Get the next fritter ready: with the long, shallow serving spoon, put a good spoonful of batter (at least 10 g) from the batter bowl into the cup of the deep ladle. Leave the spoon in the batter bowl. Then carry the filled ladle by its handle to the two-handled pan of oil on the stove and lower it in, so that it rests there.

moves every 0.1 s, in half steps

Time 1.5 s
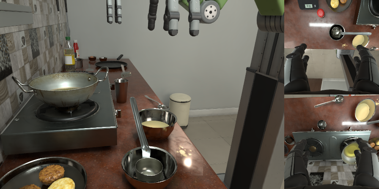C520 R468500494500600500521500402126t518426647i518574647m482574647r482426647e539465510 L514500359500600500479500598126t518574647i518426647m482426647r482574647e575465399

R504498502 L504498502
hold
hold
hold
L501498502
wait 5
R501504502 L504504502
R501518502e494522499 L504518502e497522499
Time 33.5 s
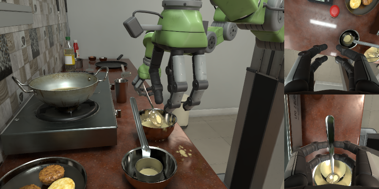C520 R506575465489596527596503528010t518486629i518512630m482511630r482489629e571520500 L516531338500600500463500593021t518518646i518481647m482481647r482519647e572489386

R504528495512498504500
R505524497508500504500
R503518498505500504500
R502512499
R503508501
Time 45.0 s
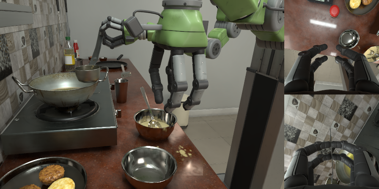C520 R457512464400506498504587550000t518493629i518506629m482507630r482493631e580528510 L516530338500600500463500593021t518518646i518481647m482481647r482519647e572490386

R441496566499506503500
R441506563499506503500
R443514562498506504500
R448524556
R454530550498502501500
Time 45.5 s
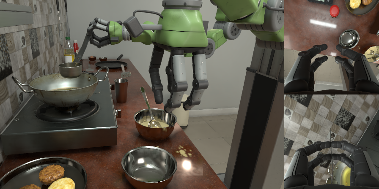C520 R441514480400503503504587550000t518493629i518506629m482507630r482493631e572528511 L516530338500600500463500593021t518518646i518481647m482481647r482519647e572490386

R463532539498502501500t500511493m500479485r500522483
R474528529
R483522518
R492514513
hold
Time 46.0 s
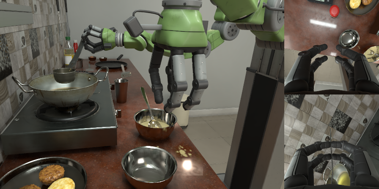C520 R434521486400503504504587550000t518493629i518506630m482507630r482493631e569530512 L516530338500600500463500593021t518518646i518481647m482481647r482519647e572490386

R502500503
hold
hold
R502504503
R502512503
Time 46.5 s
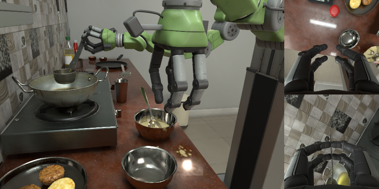C520 R434522487400503504504587550000t518493629i518506630m482507630r482493631e569530512 L516530338500600500463500593021t518518646i518481647m482481647r482519647e572490386

R502522503
R501530502
R501538502
R501540502
R504540502
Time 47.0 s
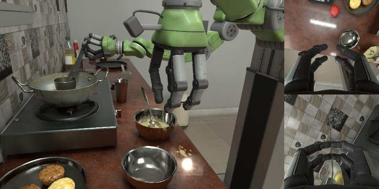C520 R434531487400503504504587550000t518493629i518506630m482507630r482493631e569533512 L516530338500600500463500593021t518518646i518481647m482481647r482519647e572490386

R504536502
R504532502
R502524503
R502518503
R502516503
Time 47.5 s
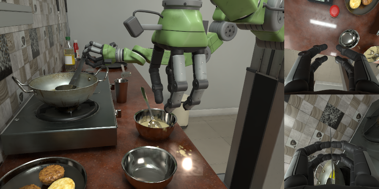C520 R434538487400503504504587550000t518493629i518506630m482507630r482493631e569536512 L516530338500600500463500593021t518518646i518481647m482481647r482519647e572490386

R501510502
R501506502
hold
hold
hold
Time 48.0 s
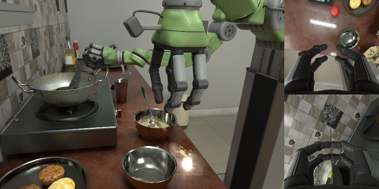C520 R434540487400503504504587549000t518493629i518506630m482507630r482493631e569537512 L516530338500600500463500593021t518518646i518481647m482481647r482519647e572490386

R502500503500500500500t500505497i500489493m500489493r500512492
Rt500501500i500499500m500499500r500501500
Rt500499500i500501500m500501500r500499500
Rt500498500i500502500m500502500r500498500
Rt500498499i500502499m500502499
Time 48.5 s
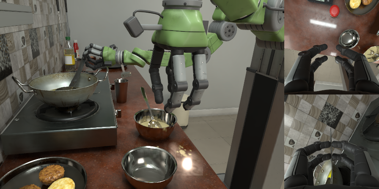C520 R434540487400503504504587550000t518491630i518507630m482508631r482492631e569537512 L516530338500600500463500593021t518518646i518481647m482481647r482519647e572490386

Rt500497500i500503500m500503500r500498500
Rt500492500i500509500m500509500r500490499
Rt500487501i500514501m500514500r500484499
Rt500489501i500513500m500513500
Rt500493501r500493500
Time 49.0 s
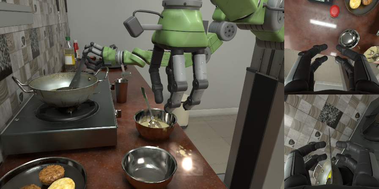C520 R434540487400503504504587550026t518478631i518520630m482520630r482478630e569537512 L516530338500600500463500593021t518518646i518481647m482481647r482519647e572490386

Ri500504500
Rt500499500
hold
hold
R504498502
